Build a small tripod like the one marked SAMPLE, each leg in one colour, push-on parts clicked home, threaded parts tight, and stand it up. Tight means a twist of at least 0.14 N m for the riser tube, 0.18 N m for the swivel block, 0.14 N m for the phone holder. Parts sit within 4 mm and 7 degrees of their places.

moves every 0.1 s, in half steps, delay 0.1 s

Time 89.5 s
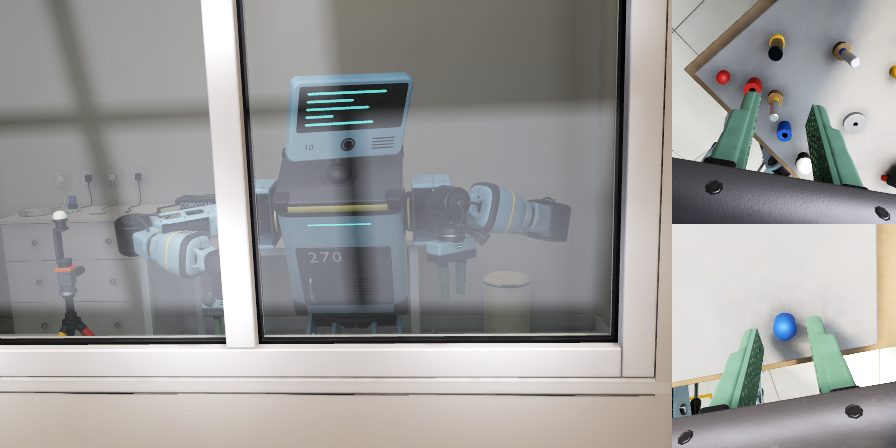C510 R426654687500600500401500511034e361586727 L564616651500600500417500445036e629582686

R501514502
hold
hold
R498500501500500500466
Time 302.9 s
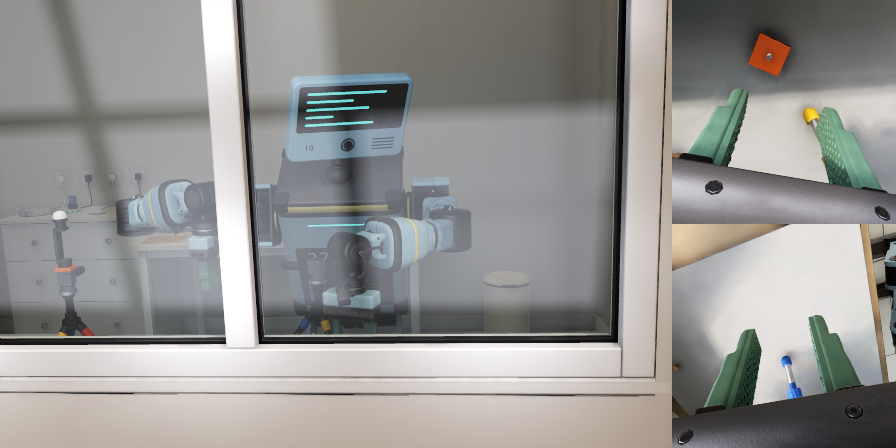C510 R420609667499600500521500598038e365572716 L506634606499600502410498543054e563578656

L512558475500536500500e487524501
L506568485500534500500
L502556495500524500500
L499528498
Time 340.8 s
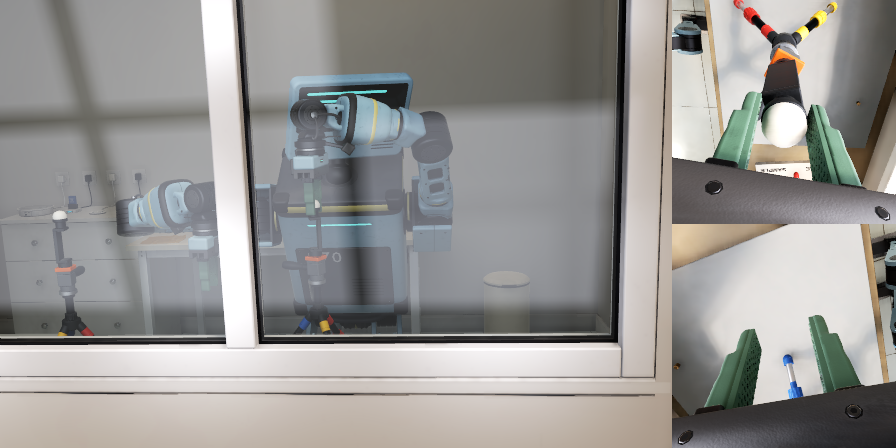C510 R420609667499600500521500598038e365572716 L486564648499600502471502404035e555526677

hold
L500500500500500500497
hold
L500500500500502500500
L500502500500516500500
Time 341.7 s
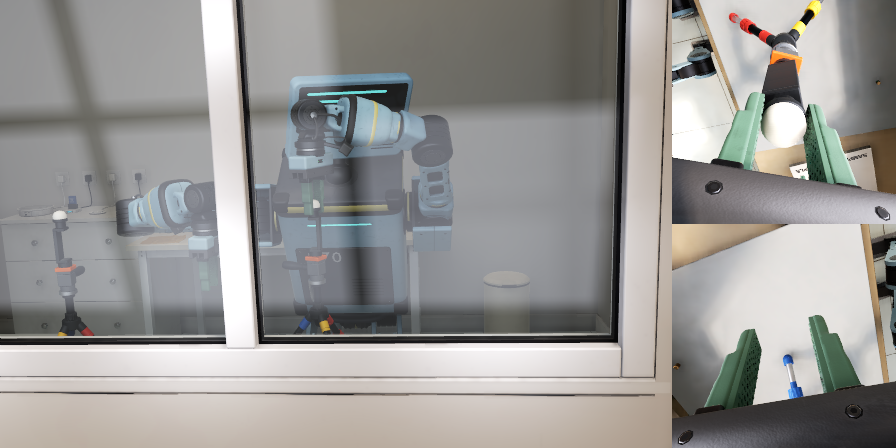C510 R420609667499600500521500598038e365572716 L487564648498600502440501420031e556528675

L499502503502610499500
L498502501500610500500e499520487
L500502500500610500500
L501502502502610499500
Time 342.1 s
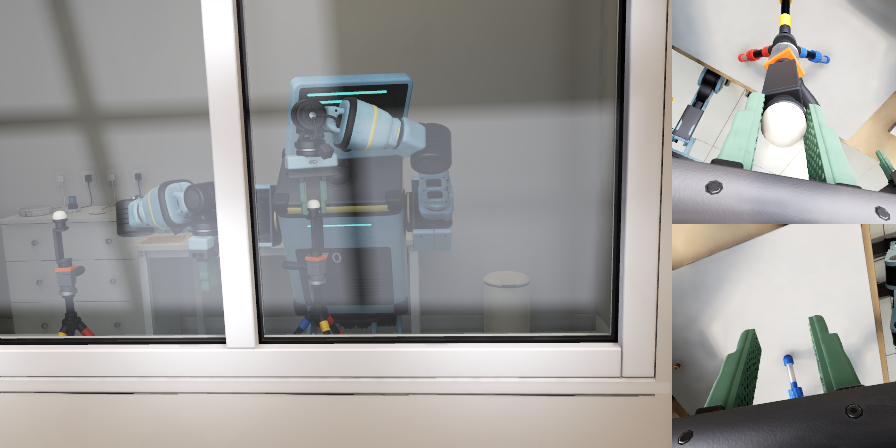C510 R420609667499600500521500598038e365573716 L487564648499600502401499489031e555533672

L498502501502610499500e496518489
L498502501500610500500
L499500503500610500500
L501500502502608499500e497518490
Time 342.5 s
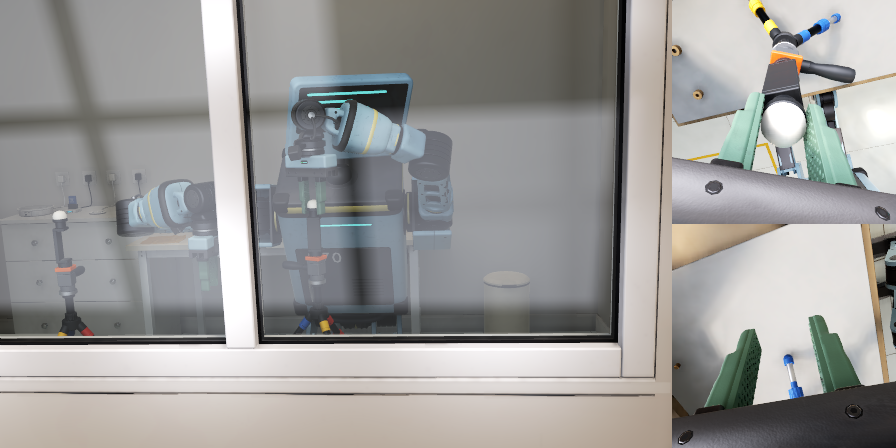C510 R420609667499600500521500598038e365573716 L487564648499600502423498564031e555537670

L500500500502608499500
L500500500500610500500
L500500500500610500500e496514493
L500500500502610499500e501500502
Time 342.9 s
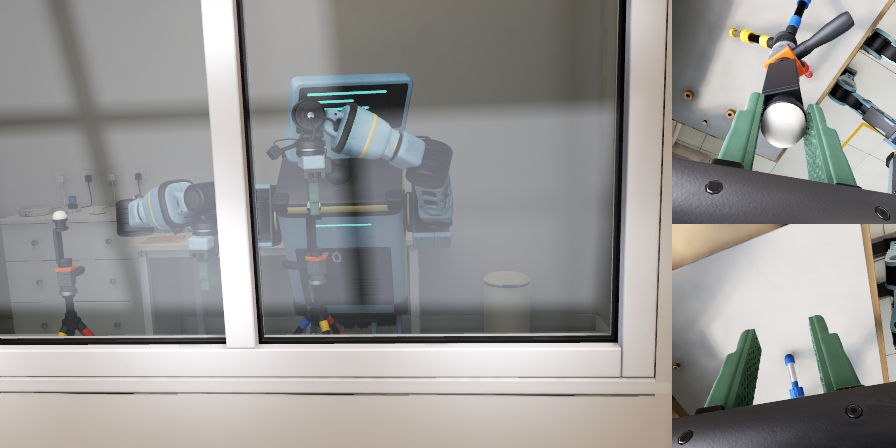C510 R420609667499600500521500598038e365573716 L487564648499600502494498600031e553541667

L500500500502608499500e502496504
L501500502500608500500
L501500502500610500500e503498501
L500500500502610499500
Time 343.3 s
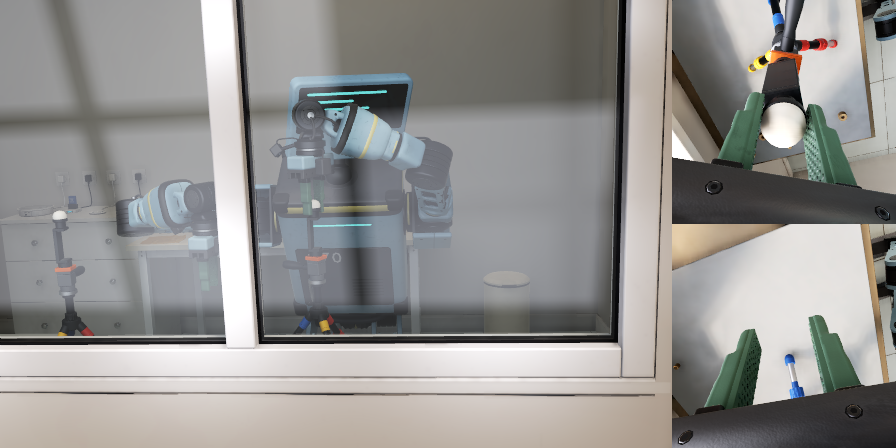C510 R420609667499600500521500598038e365573716 L487564648499600502568500574031e553542667

L500500500502610499500e496504497
L500500500500610500500e501496502
L500500500500610500500e502494504
L500500500500608500500e500500500
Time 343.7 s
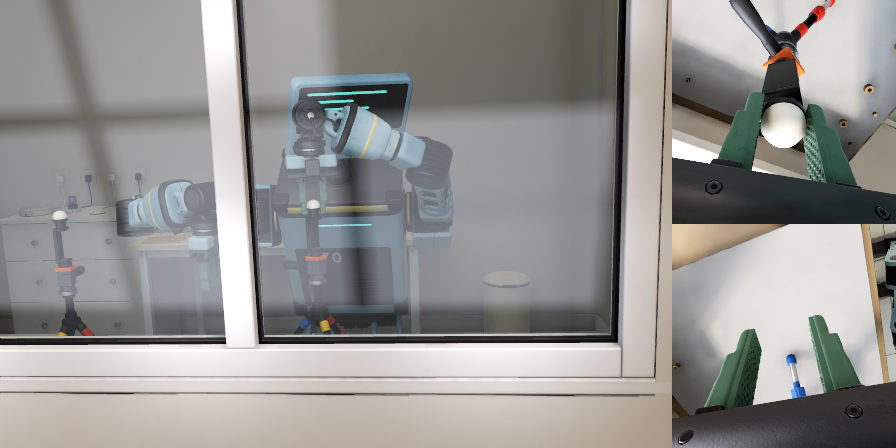C510 R420609667499600500521500598038e365573716 L487564648499600502600501502031e553541667

L499500498500608500500e500498500
L500500500500610500500
L500500500500602500500e495506496
L500500500500566500500
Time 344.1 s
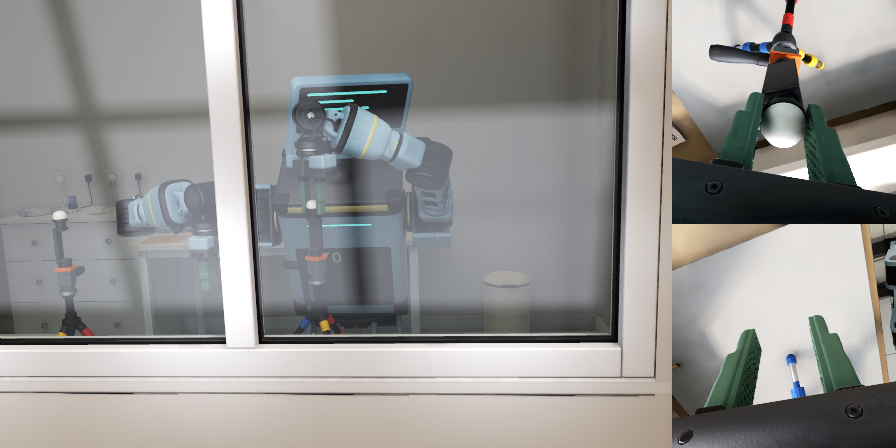C510 R420609667499600500521500598038e365573716 L487564648499600502571502429031e553542667

hold
hold
hold
L500500500500500500517
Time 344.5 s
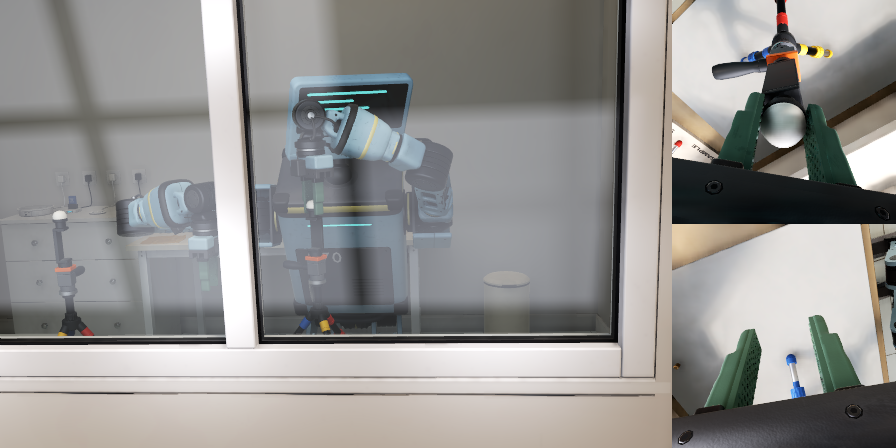C510 R420609667499600500521500598038e365573716 L487564648499600502556502417031e553542667

hold
hold
hold
L500500500500486500500e504486507
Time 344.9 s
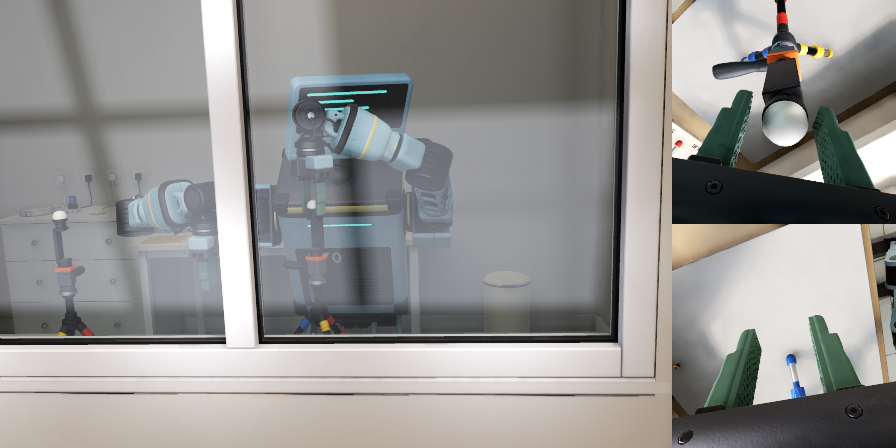C510 R420609667499600500521500598038e365573716 L487564648499600502556502417048e553542667

L499500498500462500500e505474513
L500498500500444500500
L500500500500438500500
L502510499500452500500
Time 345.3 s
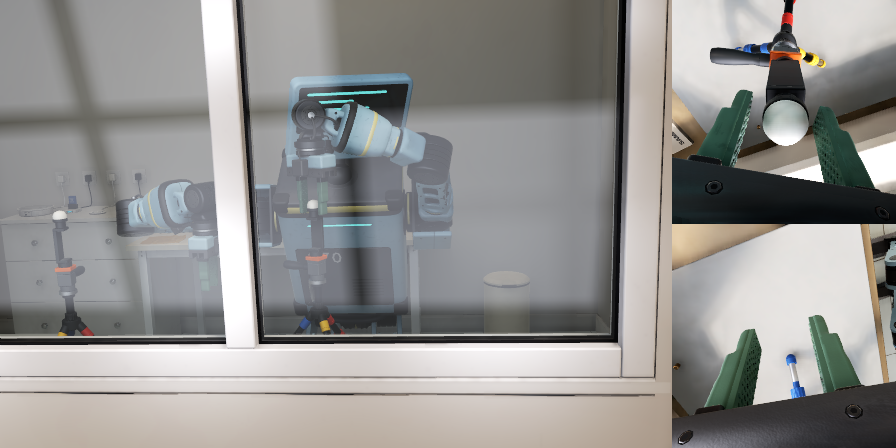C510 R420609667499600500521500598038e365573716 L486564649499600502578502437048e554539668

L502524499500478500500e510502497
L500526500
L500514500500500500500
hold
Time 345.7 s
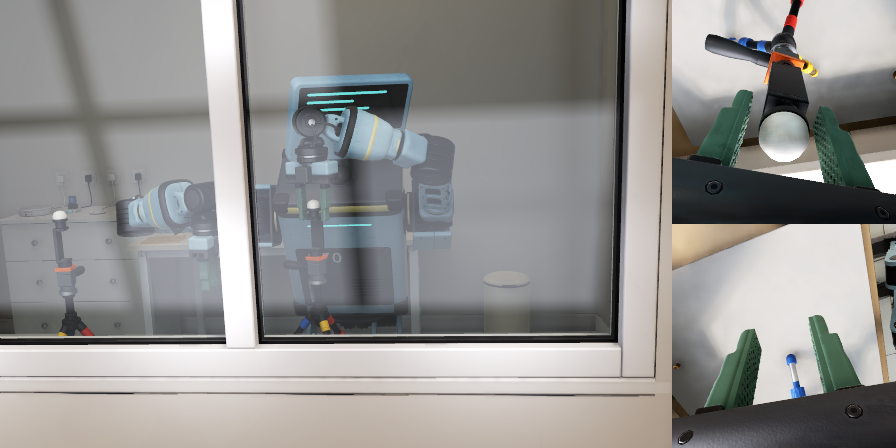C510 R420609667499600500521500598038e365573716 L487568648499600502587502450048e556539668

hold
L500500500500500500496
hold
L500500500500500500496
hold
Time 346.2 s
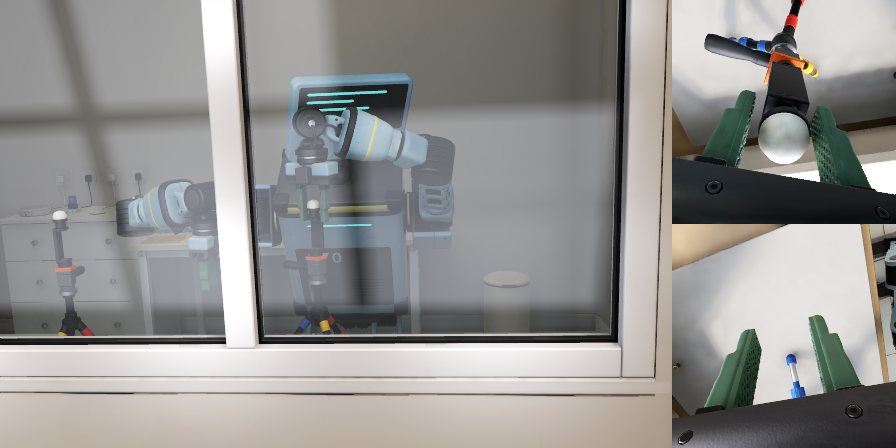C510 R420609667499600500521500598038e365573716 L487568648499600502587502451044e556540668

L500498500500500500496
hold
L498500501500500500496
hold
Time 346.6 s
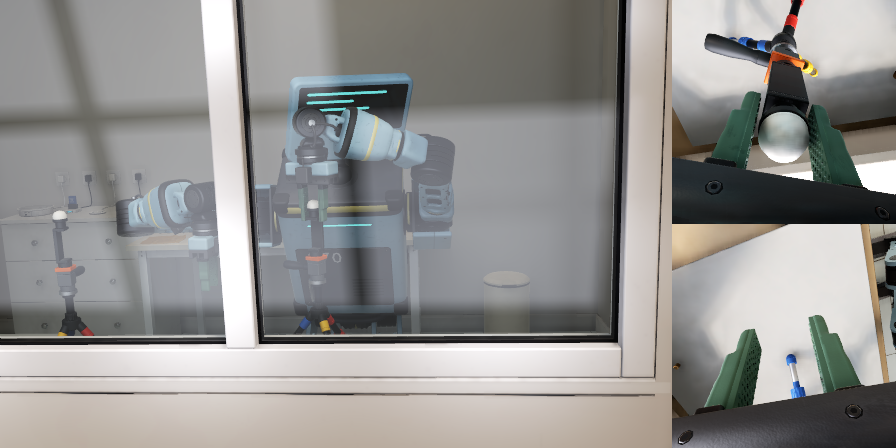C510 R420609667499600500521500598038e365573716 L487568648499600502587502451036e556539668

L500500500500500500496
hold
L500500500500498500500
L500502500500486500500
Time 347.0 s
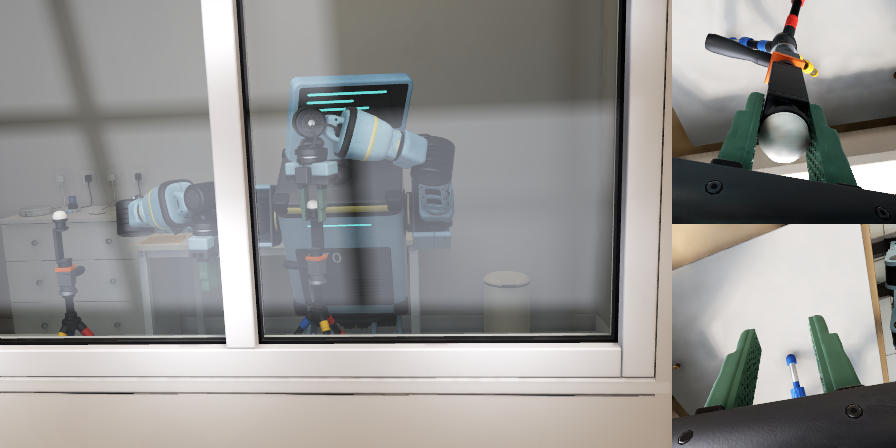C510 R420609667499600500521500598038e365573716 L487568648499600502587502451031e556540668

L500502500500466500496
L500502500500434500500
L500502500500408500500e503482510
L502502499499396498500
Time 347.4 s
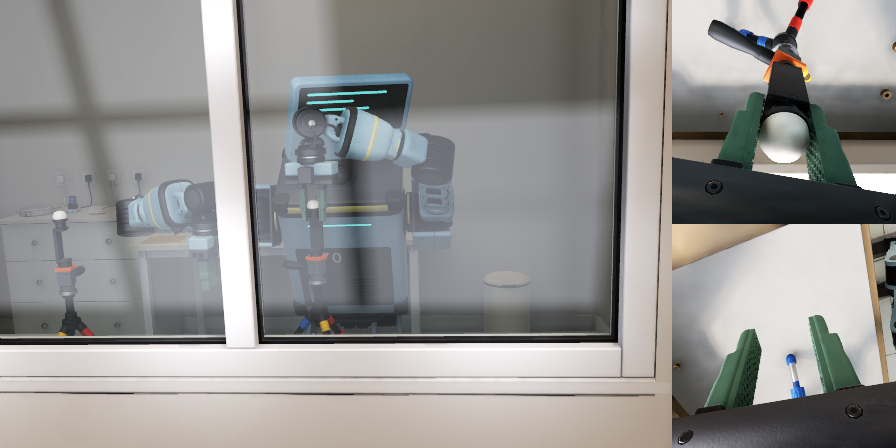C510 R420609667499600500521500598038e365573716 L486568648498600502597502475031e556539668

L500502500500394500500e503478514
L500502500500394500500
L502502499500392500500e503478514
L502504499500392500500
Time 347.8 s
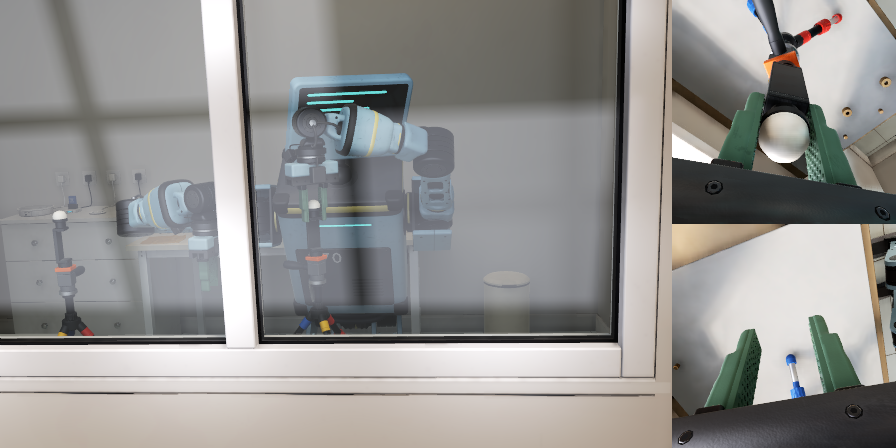C510 R420609667499600500521500598038e365573716 L487568648498600502587500550031e557534671

L500504500500392500500e500476516
L500504500499394498500
L500504500499394498500e496478518
L501504497500396500500
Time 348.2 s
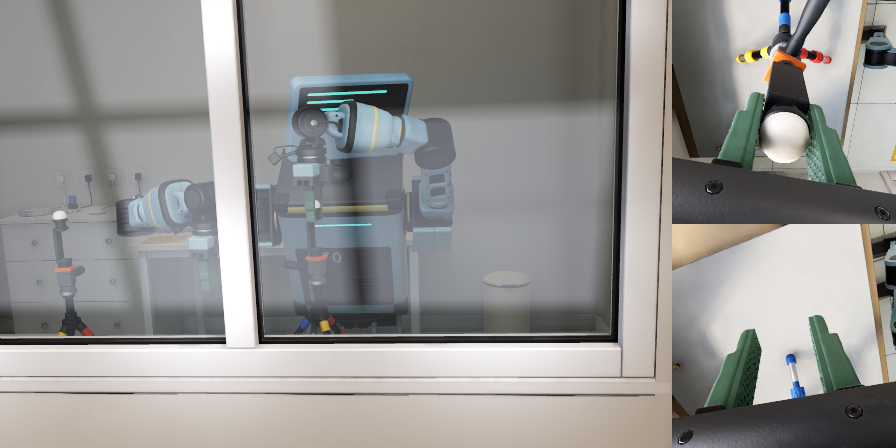C510 R420609667499600500521500598038e365573716 L487568649499600502525499597031e557529674

L501504497500396500500
L499504498500398500500
L500504500499402498500e500500500
L500504500499432498500
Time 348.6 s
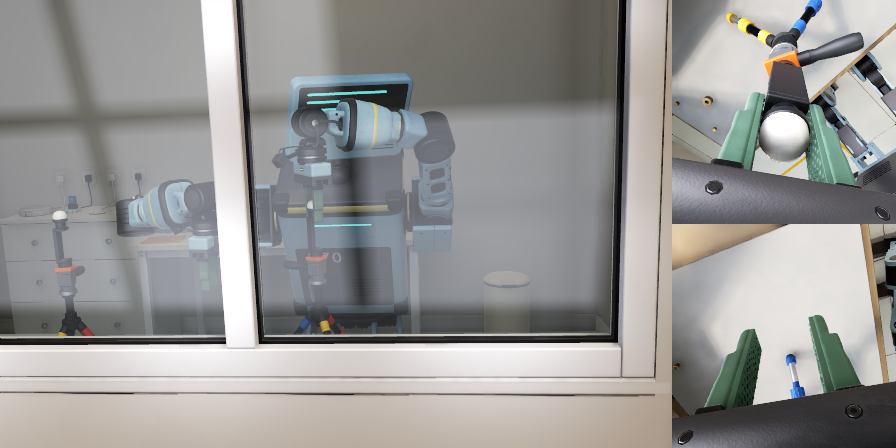C510 R420609667499600500521500598038e365573716 L487568648498600502451497587031e556526677

L501504497500470500500
hold
hold
L500504500499508498500e500510491
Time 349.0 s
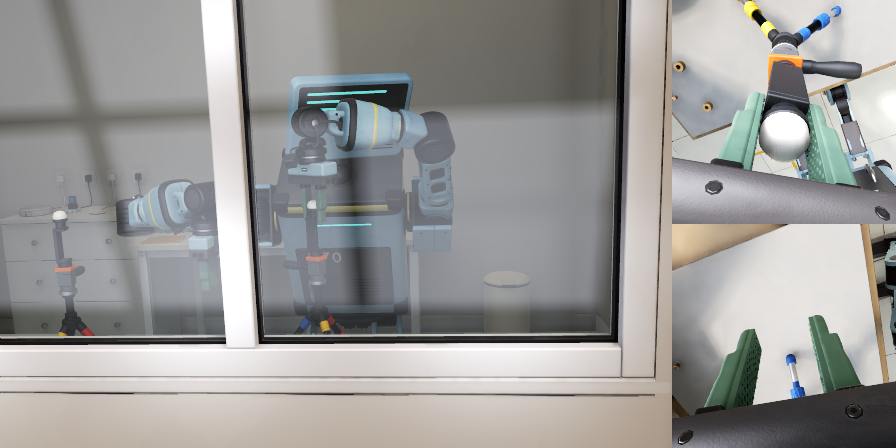C510 R420609667499600500521500598038e365573716 L487568648498600503426497568031e556526677

L500504500499512498500e502516487
L499504498500510500500
hold
hold
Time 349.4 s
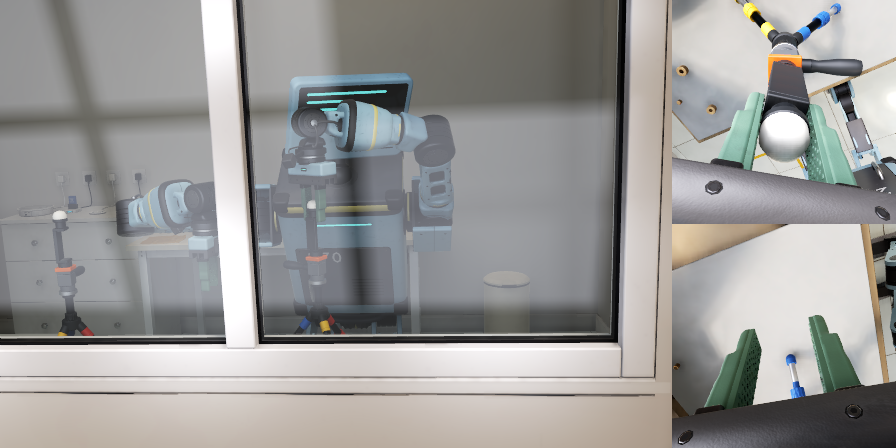C510 R420609667499600500521500598038e365573716 L487568648499600502430497571031e557528675

L500504500500508500500
L500504500500514500500
L499504498500512500500
hold
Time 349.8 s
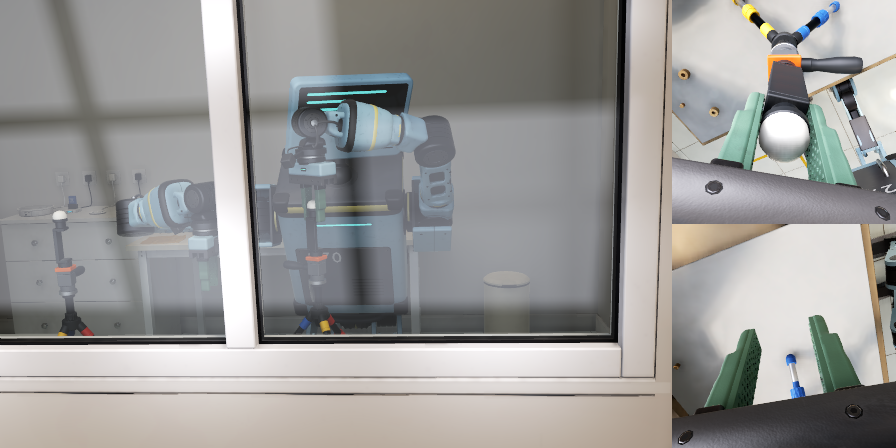C510 R420609667499600500521500598038e365573716 L487568649498600502433497574031e557529675

hold
L500504500500510500500
L500504500500516500500
L499504498500514500500
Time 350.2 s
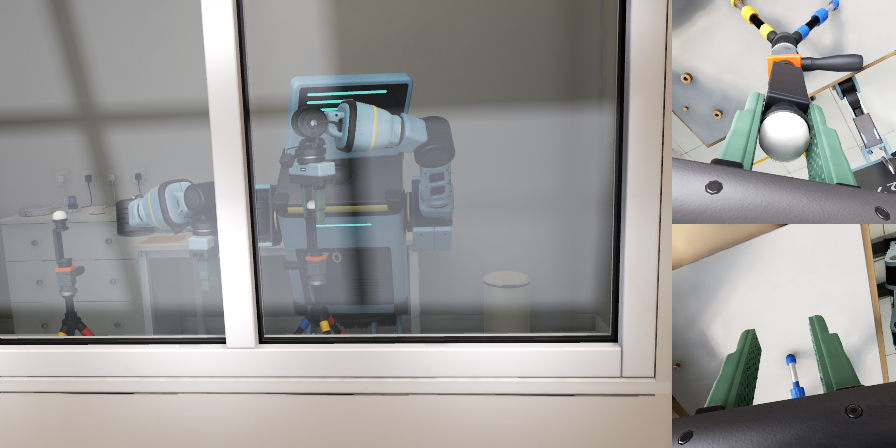C510 R420609667499600500521500598038e365573716 L487568648499600502436497577031e557529675

hold
L500504500
hold
hold
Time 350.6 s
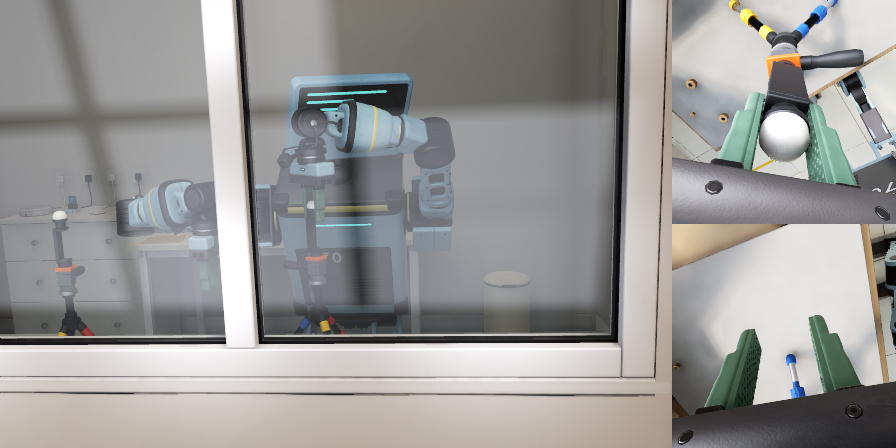C510 R420609667499600500521500598038e365573716 L487568648499600502440497580031e557529674

L499504498500510500500
L499504498500518500500
L499504498500516500500
hold
